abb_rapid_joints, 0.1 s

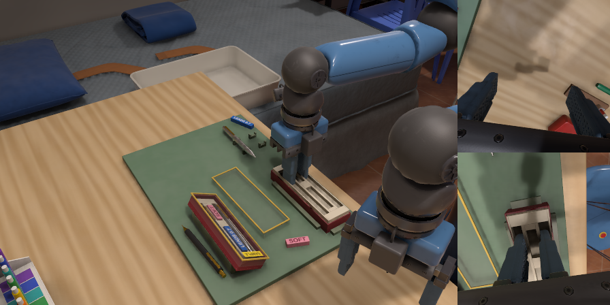R joints 22 -12 107 0 -95 -92, 339 -322 46, 0 0 -100, -94 34 0, 20. L joints -33 30 67 0 -97 33, 527 -76 120, 0 0 -100, 0 100 0, 94. Torso joints 755. Camera 896 -12 597, -59 -51 -62, -64 77 -3
T_ROB_R: MoveAbsJ [22.3,-12.0,107.3,-0.1,-95.4,-92.2], vmax, fine, tool0;
T_ROB_R: g_MoveTo 19.8;
T_ROB_L: MoveAbsJ [-33.1,30.0,66.8,0.0,-96.8,33.1], vmax, fine, tool0;
T_ROB_L: g_MoveTo 94.0;
Set_torso [755.2];

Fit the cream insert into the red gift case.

T_ROB_R: MoveAbsJ [22.4,-11.9,106.3,0.0,-94.4,-92.3], vmax, fine, tool0;
T_ROB_R: g_MoveTo 13.9;
T_ROB_L: MoveAbsJ [-33.1,30.0,66.7,0.0,-96.7,33.1], vmax, fine, tool0;
